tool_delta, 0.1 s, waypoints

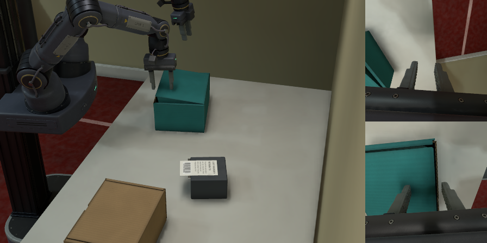R -90 902 1707, 5 100 -1, -99 5 12, 55. L 2 835 2022, 16 98 10, 47 -16 87, 30. Base. Camera 1046, -1 53 85, 100 2 0

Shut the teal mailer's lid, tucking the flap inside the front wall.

R500503518495500500499 L500499500500499499500 B500500500
